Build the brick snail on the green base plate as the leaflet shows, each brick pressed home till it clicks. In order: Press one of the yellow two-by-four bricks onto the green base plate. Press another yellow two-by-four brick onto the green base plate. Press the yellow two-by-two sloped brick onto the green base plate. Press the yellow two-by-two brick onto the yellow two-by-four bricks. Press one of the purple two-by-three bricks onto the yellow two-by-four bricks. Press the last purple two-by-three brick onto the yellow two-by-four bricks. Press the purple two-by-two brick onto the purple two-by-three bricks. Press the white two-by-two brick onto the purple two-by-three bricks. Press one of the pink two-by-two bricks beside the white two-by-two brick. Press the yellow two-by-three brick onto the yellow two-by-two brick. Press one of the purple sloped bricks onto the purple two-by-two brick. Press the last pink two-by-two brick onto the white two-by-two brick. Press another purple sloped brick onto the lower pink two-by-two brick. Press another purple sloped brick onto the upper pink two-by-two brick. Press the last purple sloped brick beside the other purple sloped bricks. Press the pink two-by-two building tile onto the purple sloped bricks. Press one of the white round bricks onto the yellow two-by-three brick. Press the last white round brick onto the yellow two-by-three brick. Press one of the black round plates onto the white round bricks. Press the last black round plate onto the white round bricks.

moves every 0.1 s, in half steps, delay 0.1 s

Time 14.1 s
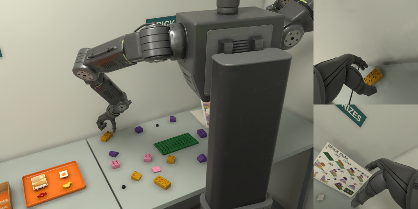C528 R620591582500600500476500597080t513489603i520589604m505590605r491534556l482532550e659515500 L435693556500600500590500456054t513494605i520428606m505427605r492466555l482467550e437591501

L501500498
hold
L496496499
L486492498500498500500
L482494499500496500500
L484506499
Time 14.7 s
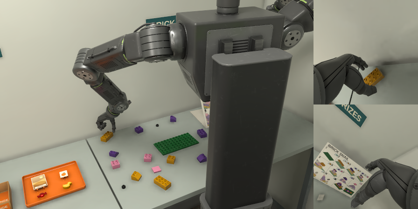C528 R620591582500600500476500597080t513489603i520589604m505590605r491534556l482532550e659515500 L435693556500600500590500456054t513494605i520428606m505427605r492466555l482467550e437591501

L492512500500496500500
hold
L501504498
hold
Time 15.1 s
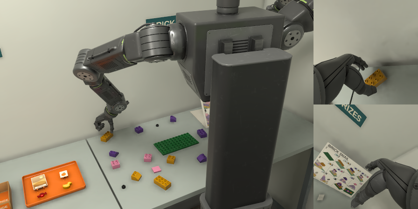C528 R620591582500600500476500597080t513489603i520589604m505590605r491534556l482532550e659515500 L432694556500600500591500458054t513494605i520428606m505427605r492466555l482467550e438592501

hold
L501510498t500495500i500504500m500505500
L501520498
L500528500i500504500m500505500e519518514
L501530498t500496500i500504500m500505500
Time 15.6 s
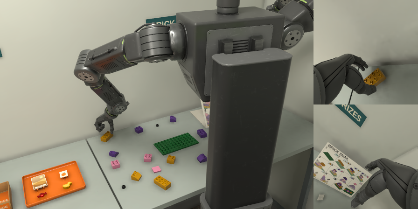C528 R620591582500600500476500597080t513489603i520589604m505590605r491534556l482532550e659515500 L433696556500600500591500458048t513491605i520430606m505430605r492466555l482467550e438593502

L501526498t500496500i500505500m500505500
L501520498t500496500i500505500m500505500
L499512498t500496500i500506500m500505500
Lt500496500i500506500m500505500
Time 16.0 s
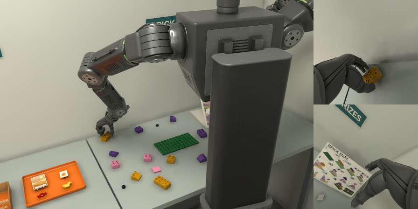C528 R620591582500600500476500597080t513489603i520589604m505590605r491534556l482532550e659515500 L433701556500600500591500458037t513486605i520436606m505437605r492466555l482467550e441597504

Lt500496500i500506500m500505500
Lt500496500i500506500m500505500
Lt499500500m500505500
Lt500494499i500504499m500503499
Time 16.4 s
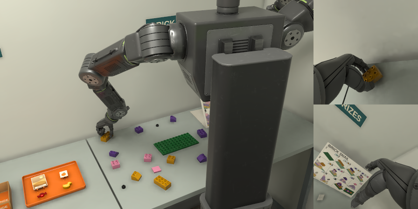C528 R620591582500600500476500597080t513489603i520589604m505590605r491534556l482532550e659515500 L432701556500600500591500458029t513484605i520442606m505442606r492466555l482467550e442597504

Lt501481495i499509497m500507497r500500498l500500498
L502496499t503469490i498513496m500511495
L514480496t504468488i498515495m499513494r500500497l501500498
L529462492500502500500t504468488i498516495m499515494l501499498
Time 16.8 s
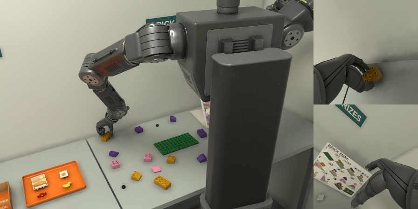C528 R620591582500600500476500597080t513489603i520589604m505590605r491534556l482532550e659515500 L433701556500600500591500458026t512482604i520443605m505443605r492466554l482467548e441597504

L559452484502508499500r500500498
L584454477503514497500i498517494r500500498l500500498e479472492
L609464472504522495500r500500498l500500498e485488487
L620474467504528493500e492502485
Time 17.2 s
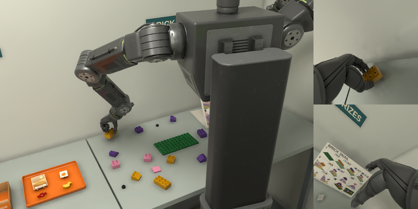C528 R620591582500600500476500597080t513489603i520589604m505590605r491534556l482532550e659515500 L440695555500600501589500455026t513481604i520443606m505443605r492466551l482466546e438593502

L627484467502534494500r500500498l500500498
L627492465502538494500
L628498463499540498500
L630502464498540499500r500499499l500499499e530524526
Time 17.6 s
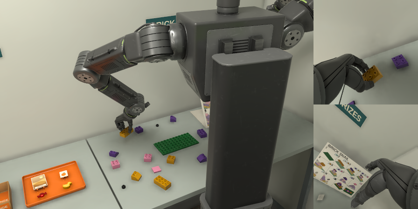C528 R620591582500600500476500597080t513489603i520589604m505590605r491534556l482532550e659515500 L460692550503600502580498440026t513481604i520443606m505443605r492466549l482466544e438594500

L630504464497540503500e540528535
L629504465497540503500e548530541
L628506463498538506500e553536539
L625506464501534504500r500499499e560538537
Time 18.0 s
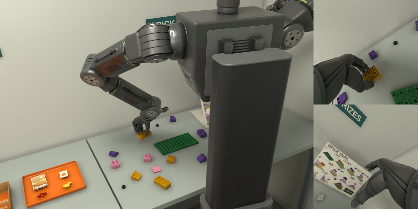C528 R620591582500600500476500597080t513489603i520589604m505590605r491534556l482532550e659515500 L482692544502600500564498424026t513481604i520443606m505443605r492466548l482465543e443598505

L615508465501528502500e560540530
L600510471502522501500e557536525
L575516479500516500500
L553520484500510500500
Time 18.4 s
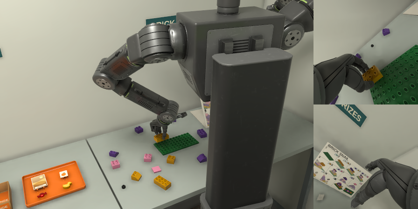C528 R620591582500600500476500597080t513489603i520589604m505590605r491534556l482532550e659515500 L501694539500600500550500414026t513481604i520443606m505443605r492465547l482465543e453605511

L530518490500506500500
hold
hold
hold
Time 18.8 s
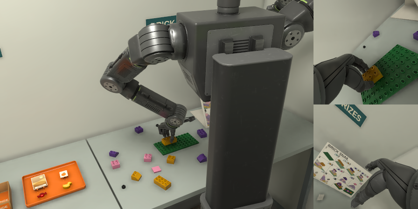C528 R620591582500600500476500597080t513489603i520589604m505590605r491534556l482532550e659515500 L509697537500600500546500411026t513481604i520443606m505443605r492465547l482465543e458609512

hold
L502502494501498498500
L506504493
L506508493
L506510495
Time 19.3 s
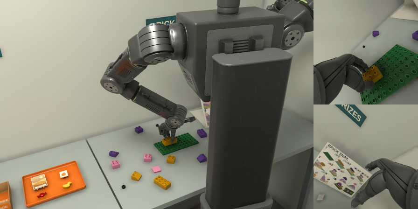C528 R620591582500600500476500597080t513489603i520589604m505590605r491534556l482532550e659515500 L509697537500600500546500411026t513481604i520443606m505443605r492465547l482465543e459609512

L501510496
L499508498
L494506498
L494504498
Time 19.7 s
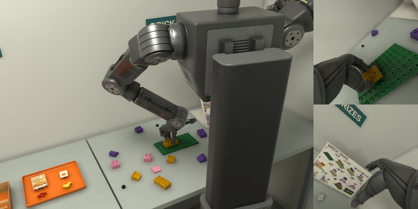C528 R620591582500600500476500597080t513489603i520589604m505590605r491534556l482532550e659515500 L510699537501600500547500412026t513481604i520443606m505443605r492465547l482465543e460610511

L497502495
hold
L503500497
L504500499
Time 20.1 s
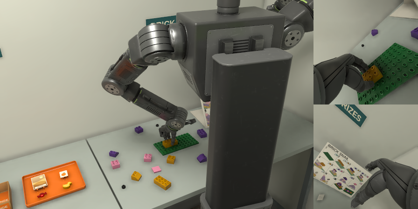C528 R620591582500600500476500597080t513489603i520589604m505590605r491534556l482532550e659515500 L509699537501600500547500412026t513481604i520443605m505443605r492465547l482465543e460611511

L503500503
L499500504
L495502503
L492502500
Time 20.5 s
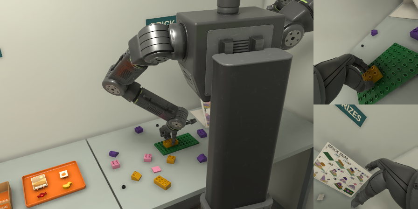C528 R620591582500600500476500597080t513489603i520589604m505590605r491534556l482532550e659515500 L510699537501600500547500412026t513481604i520443605m505443605r492465547l482465543e460611511

L493502496
L495504494
L497516495
L495528494e513512500
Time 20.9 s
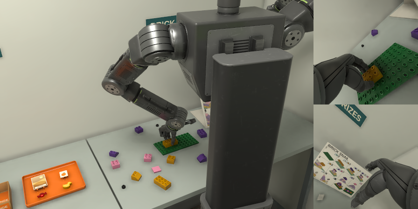C528 R620591582500600500476500597080t513489603i520589604m505590605r491534556l482532550e659515500 L509699537501600500547500411026t513481604i520443605m505443605r492465547l482465543e460611511

L495528494
hold
hold
hold
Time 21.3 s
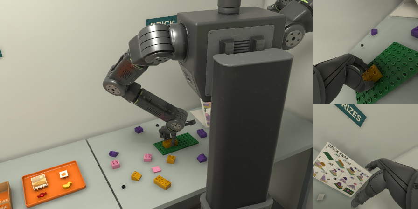C528 R621591581500600500476500597080t513489603i520589604m505590605r491534556l482532550e659515500 L509701537501600501547500411025t513482604i520444605m505444604r492465547l482465543e460611511

hold
R488518484504482501500t500505501i500492501m500494500 L496512493t501483496i499508498m500507498
R479538465510464503500t500511501i500486501m500489500 L496504493t500499500i500500501m500500501
R469564443512442508500t500511501i500486501m500488500 L496502493t500501500i500499500m500499500
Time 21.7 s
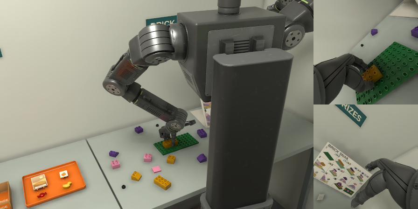C528 R620592580500600501472499596080t513492604i520584605m505586605r491534556l482532550e661517499 L509701537501600500546500411026t513482604i520444605m505443604r492465547l482465543e460611511

R462578426516426511500t500511500i500496500m500489500 L495496494t500502500i500499500m500499500
R447582418516416515500t500505500i500497500m500495500 L488476492i500498499m500499499
R436582414516412517500i500501500m500499500 L474456490t500502500i500498500m500498500
R423580416513410519500t500508500i500495500m500496500r500500499 L443444481498500499500t500507500i500492500m500492500r500501503l500500501e437450487
